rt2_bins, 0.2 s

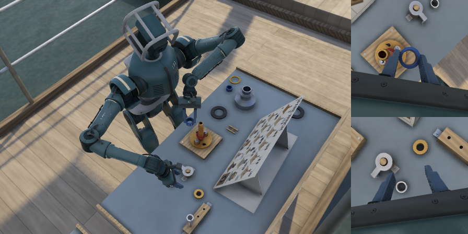R 518 -289 118, 25 43 -87, 86 -51 0, 61. L 344 -48 193, 34 -36 -87, -73 -68 0, 39. Base. Camera 1083 -711 1458, -50 39 -78, 67 74 -7

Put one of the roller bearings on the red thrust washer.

0 128 128 128 128 128 128 113 145 146 143 128 128 128 183 128 128 128
